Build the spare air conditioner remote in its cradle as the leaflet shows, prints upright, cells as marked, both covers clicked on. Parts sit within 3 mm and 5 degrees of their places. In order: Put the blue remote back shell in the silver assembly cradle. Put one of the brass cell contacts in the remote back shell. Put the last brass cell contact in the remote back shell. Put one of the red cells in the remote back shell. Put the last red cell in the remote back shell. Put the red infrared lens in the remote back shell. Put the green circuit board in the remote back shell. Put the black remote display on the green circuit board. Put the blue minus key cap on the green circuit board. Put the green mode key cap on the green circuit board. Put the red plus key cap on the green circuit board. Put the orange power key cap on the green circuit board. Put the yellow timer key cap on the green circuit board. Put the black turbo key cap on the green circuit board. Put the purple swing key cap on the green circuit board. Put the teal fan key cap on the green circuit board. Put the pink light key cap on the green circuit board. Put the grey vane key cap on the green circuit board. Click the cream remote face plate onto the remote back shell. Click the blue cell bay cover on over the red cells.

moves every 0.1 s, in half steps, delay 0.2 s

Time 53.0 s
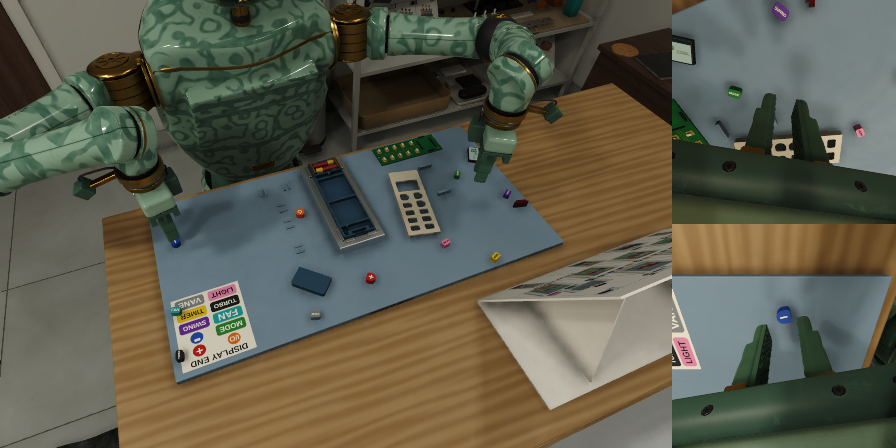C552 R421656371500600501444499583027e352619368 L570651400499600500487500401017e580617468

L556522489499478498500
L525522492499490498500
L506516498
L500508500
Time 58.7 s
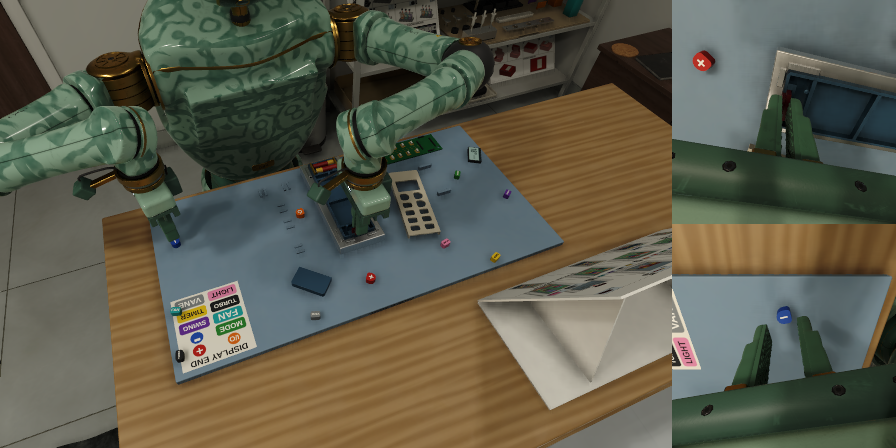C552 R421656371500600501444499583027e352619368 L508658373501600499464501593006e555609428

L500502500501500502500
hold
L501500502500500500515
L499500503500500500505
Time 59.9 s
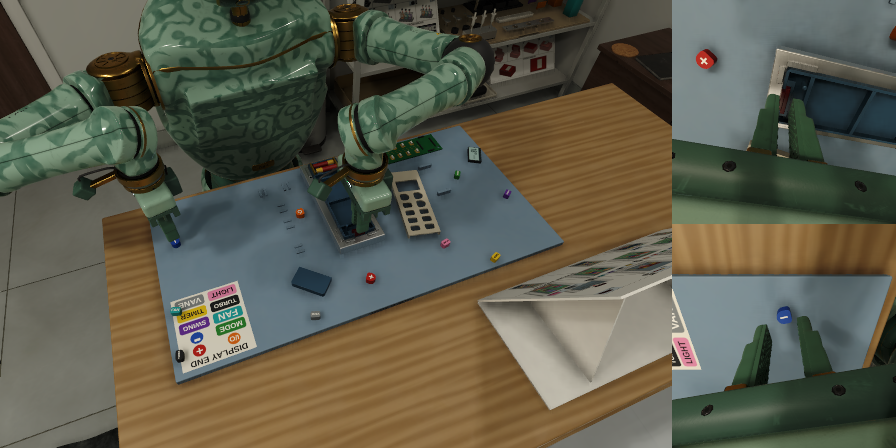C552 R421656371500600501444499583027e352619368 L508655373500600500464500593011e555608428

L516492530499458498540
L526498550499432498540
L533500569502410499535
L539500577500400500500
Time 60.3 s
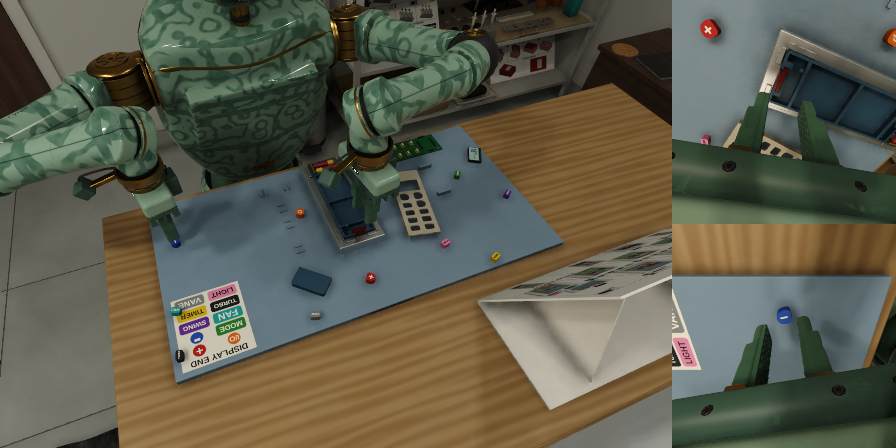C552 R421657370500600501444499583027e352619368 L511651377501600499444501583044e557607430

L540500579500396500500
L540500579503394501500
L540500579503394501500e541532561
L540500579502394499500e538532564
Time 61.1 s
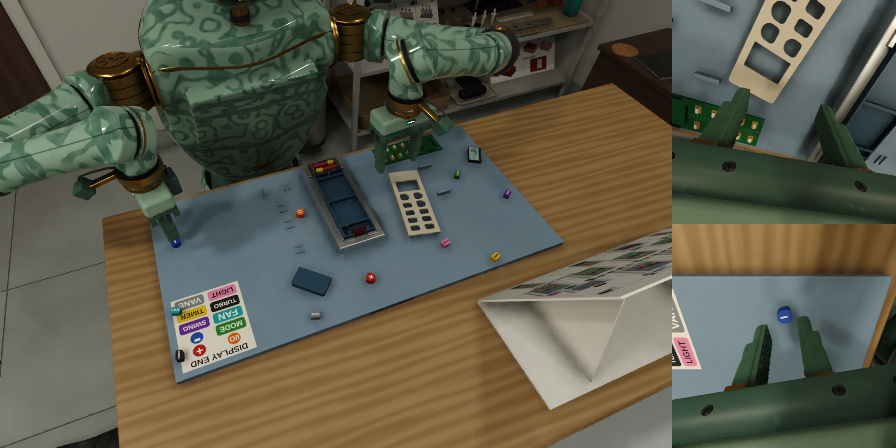C552 R421656371500600501444499583027e352619368 L528651410500600499416499445064e576618456

L539500577502394499500
L537500578502396499500
L536504574503400501500
L530516561503418501500
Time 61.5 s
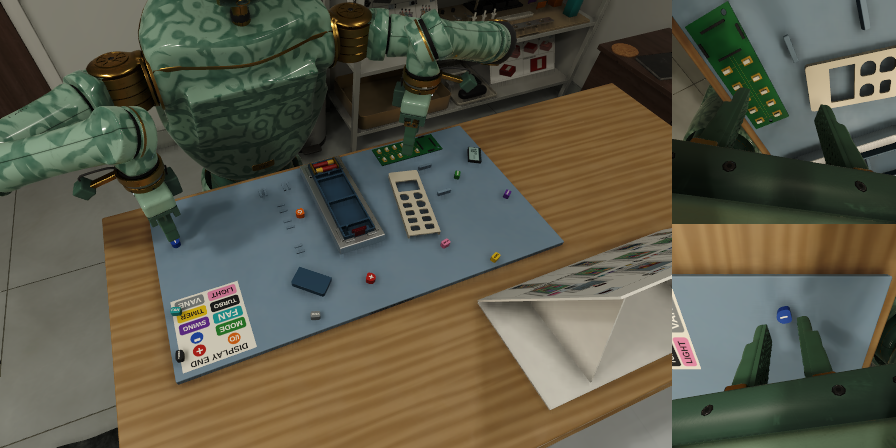C552 R421656371500600501444499583027e352619368 L536651427500600498481498402064e581623474

L521528543502442499500
L511530523502468499500
L504524509
L501514502
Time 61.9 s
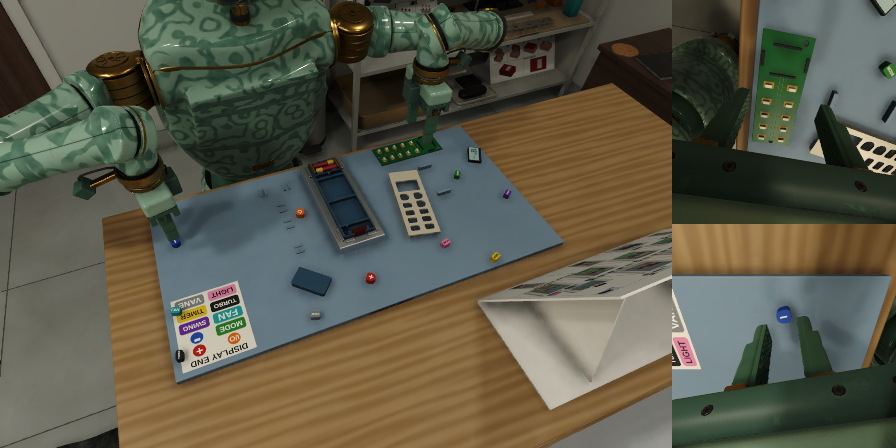C552 R421656371500600501444499583027e352619368 L542656438501600499535499406064e582626492

L501504502500500500500
hold
hold
L498508501
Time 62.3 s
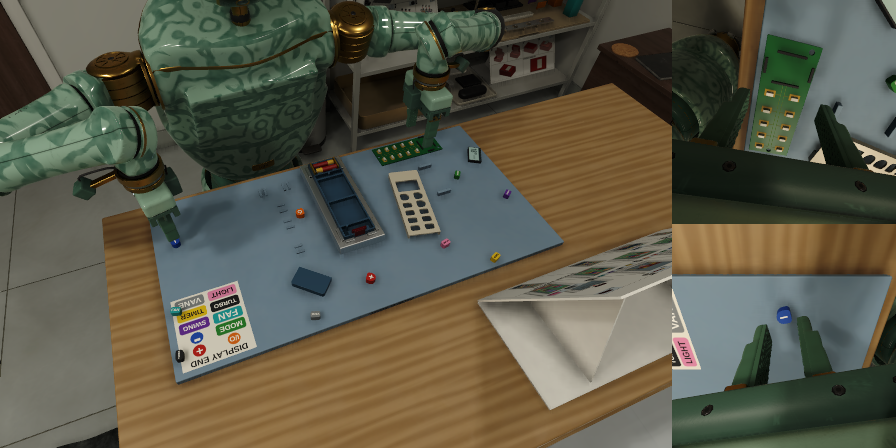C552 R421656371500600501444499583027e352619368 L543658439500600499537499407064e581627495

L498520501
L499528503
L501528502
L500524500
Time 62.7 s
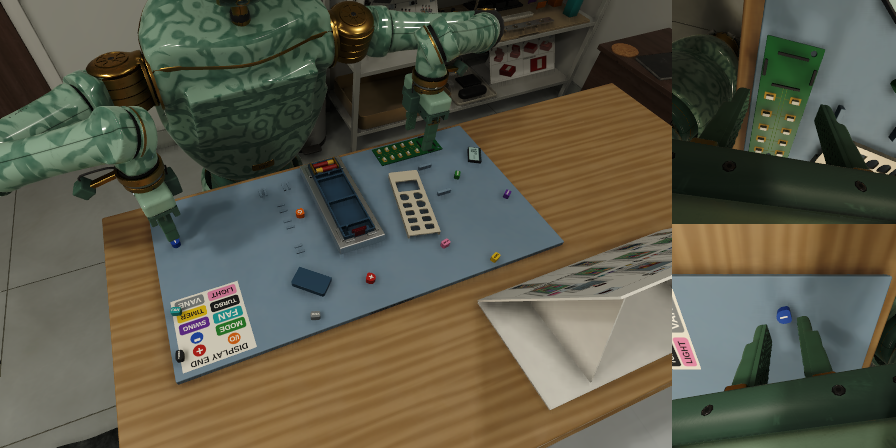C552 R421656371500600501444499583027e352619368 L543661439500600499537499407064e581627496

L498520501
L498512501
L500504500500500500482
hold
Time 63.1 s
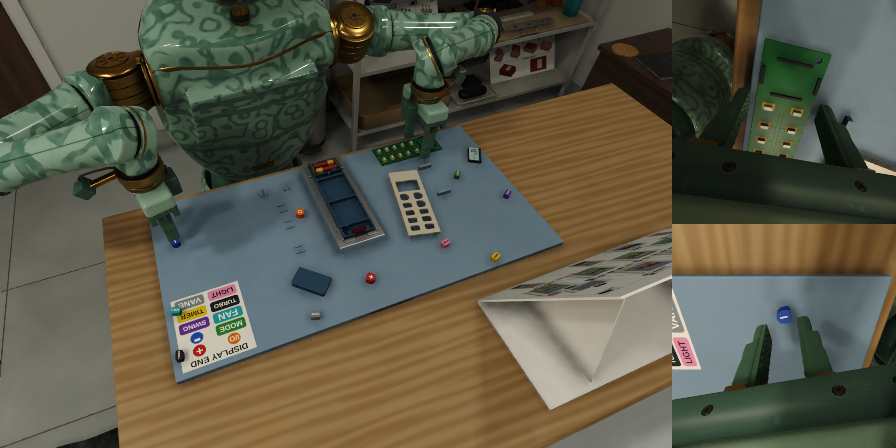C552 R421656371500600501444499583027e352619368 L542666439500600499536499407064e581628498

hold
hold
L501496502
L501484502500500500490
L498468501
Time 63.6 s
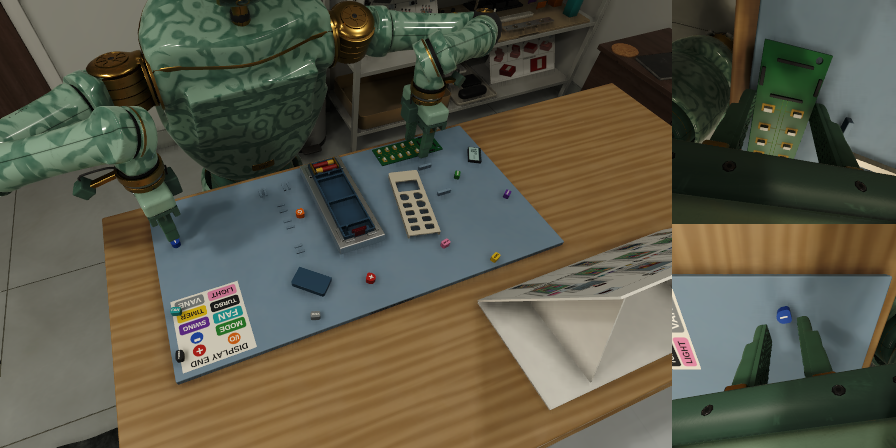C552 R421656371500600501444499583027e352619368 L543667439500600500536499407053e581629498

L498446501
L495432498502504499500
L485446482502518499500
L469472460500536500500
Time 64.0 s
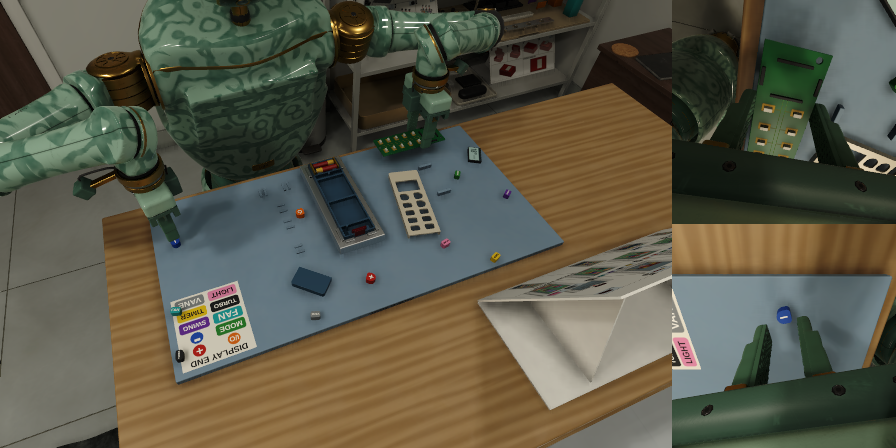C552 R421656371500600501444499583027e352619368 L543658439500600499536499407053e581627496

L448488434500558500500
L431496413500576500500
L423498401500586500500
L419498399498590501500
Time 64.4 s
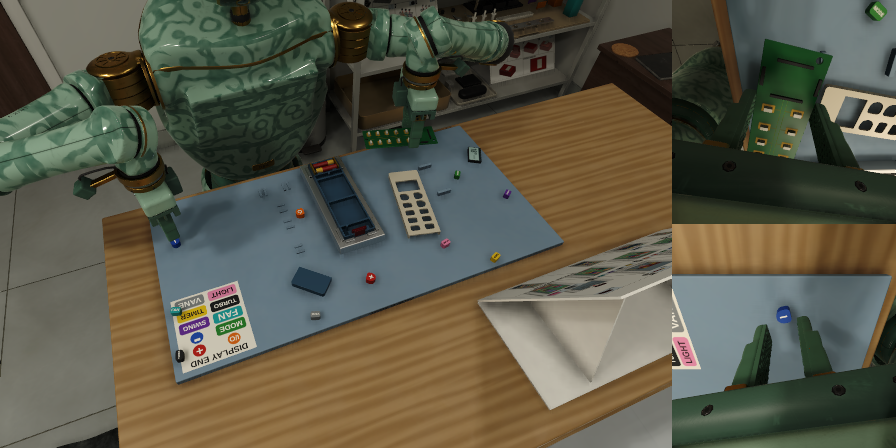C552 R421656371500600501444499583027e352619368 L534652428501600500504500400053e582625478

L419498399496592501500
L419500399496590501500
L423500401497586503500
L428500410499578503500
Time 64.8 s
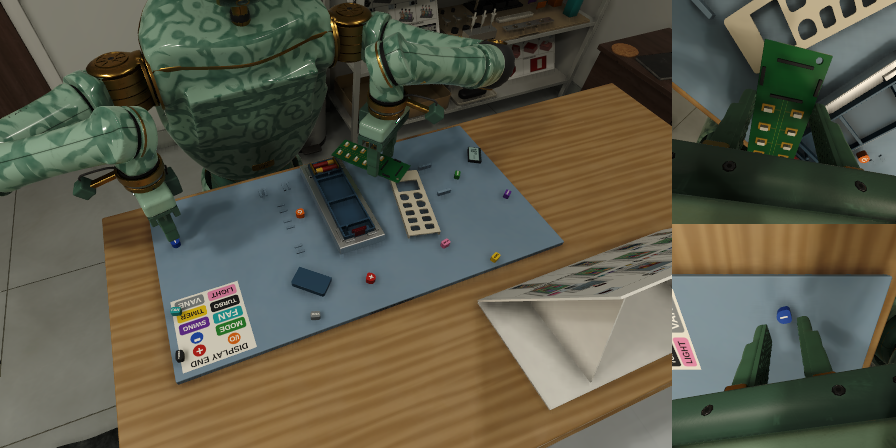C552 R421656371500600501444499583027e352619368 L517652406501600501440501420053e573621449

L446504433498558501500
L466512457496538501500
L486518480496520501500
L496518495
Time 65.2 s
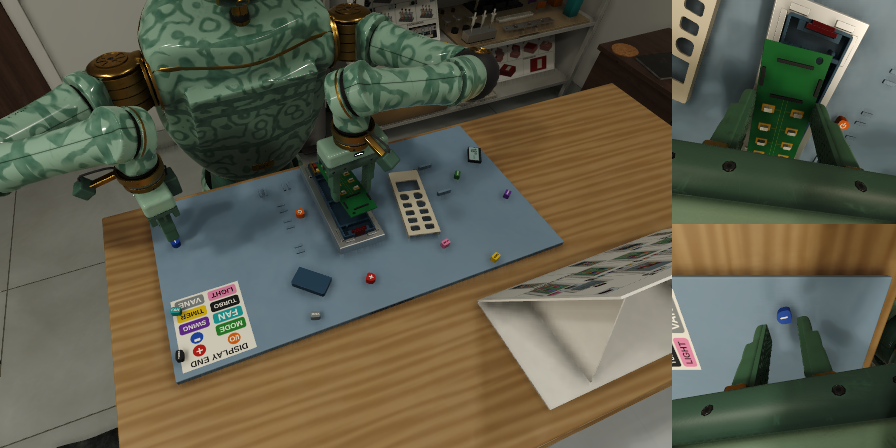C552 R421657370500600501444499583027e352619368 L504653389501600501409502459053e560615431

L500510500
L501504502
hold
hold
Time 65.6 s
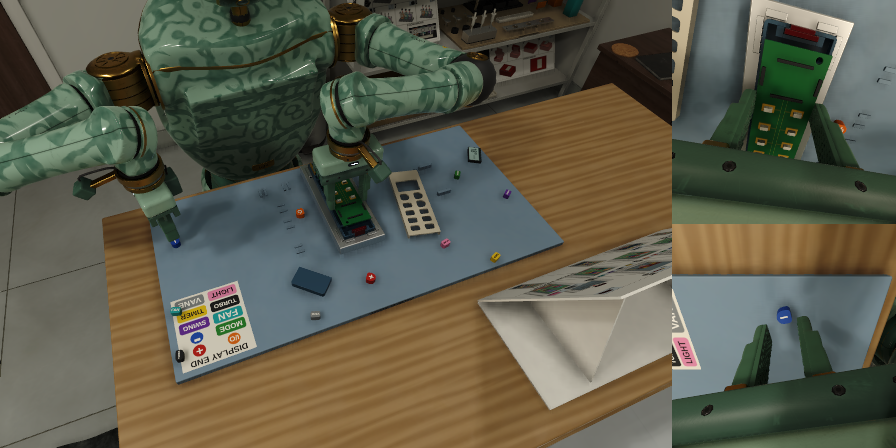C552 R421656371500600501444499583027e352619368 L503656387501600499407501464053e558617429

L498502501501500502500
L498504501
L499506503
L499508503500498500500
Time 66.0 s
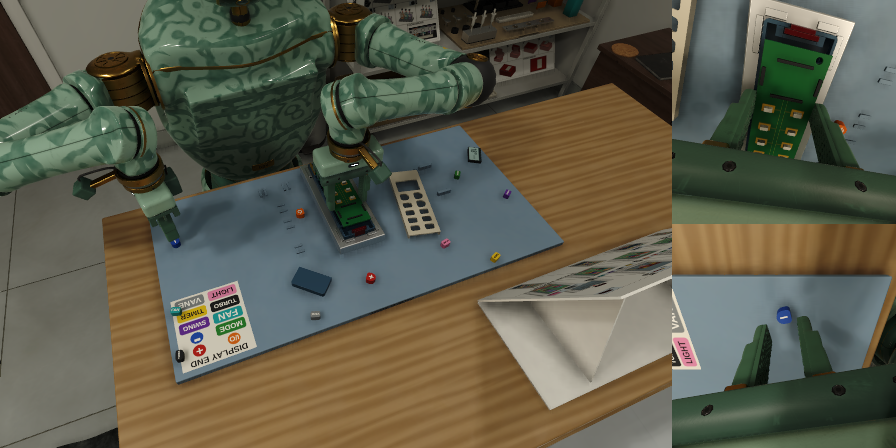C552 R421656371500600501444499583027e352619368 L502657387500600500407500464053e558618429

L500510500
L500510500
hold
hold
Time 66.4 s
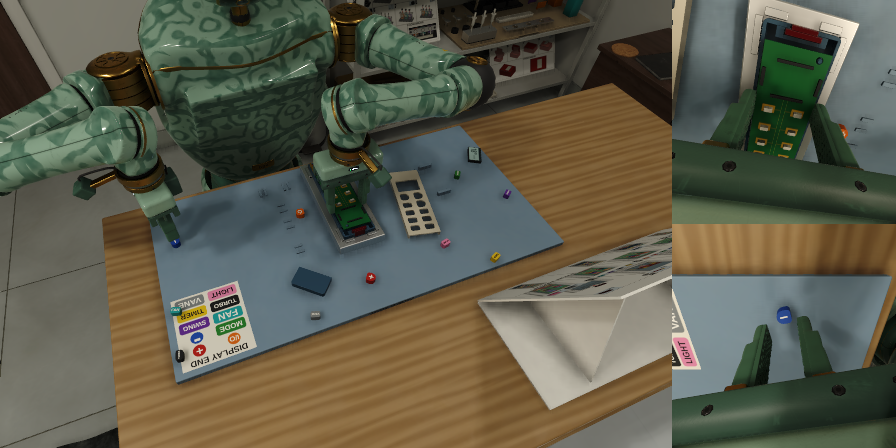C552 R421656371500600501444499583027e352619368 L502659387500600500407500463053e559619429

hold
hold
L499500503500500500514
L499500503500500500509
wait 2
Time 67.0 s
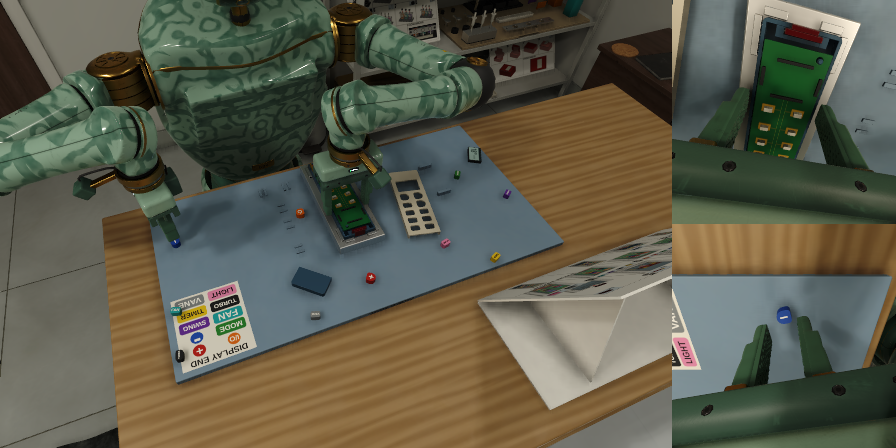C552 R421657371500600501444499583027e352619368 L502659388500600500407500463067e559619429

L500490500
L500476500
L499464503
L501460502
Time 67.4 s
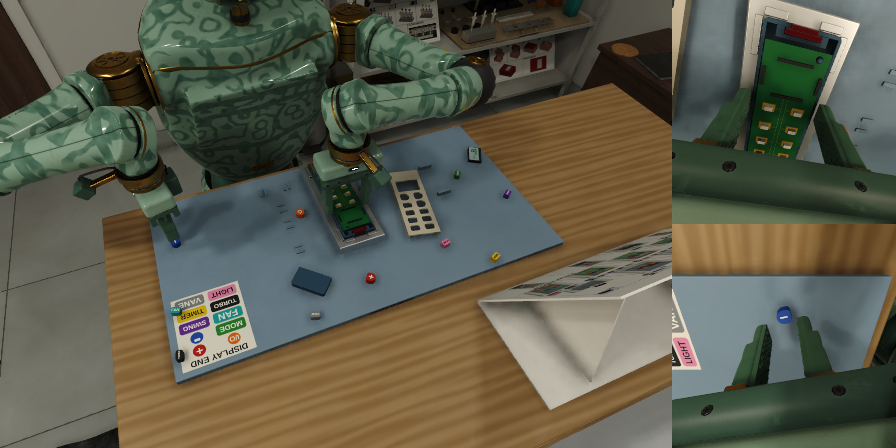C552 R421657371500600501444499583027e352619368 L502658387500600500407500463062e559619429

L512470508500504500500
L531484520500508500500
L558496537500512500476
L586498554500518500500e564504580
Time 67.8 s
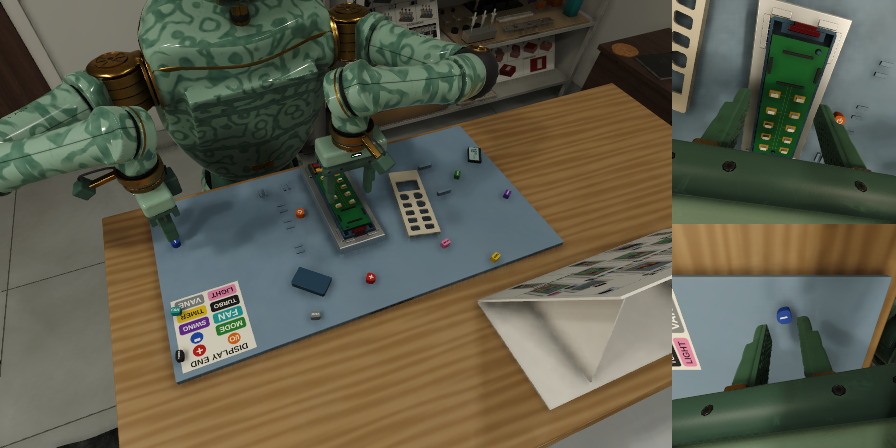C552 R421657370500600501444499583027e352619368 L504651389500600500406500465062e559614430

L604498567500522500500e567504600
L611500570502524499500
L612500572502524499500
L612498572500524500500
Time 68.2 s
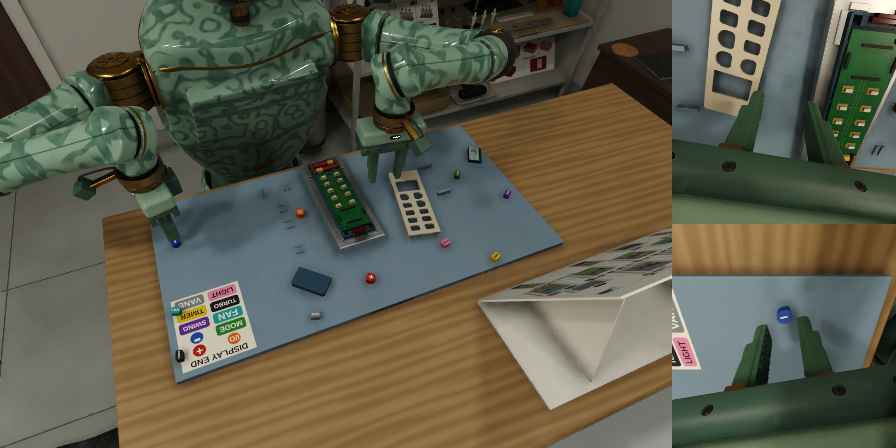C552 R421657371500600501444499583027e352619368 L523651401500600499402500478038e571614446

L614498571500526500500
L614498571501526497500
L612500572501524497500
L611500570502524499500
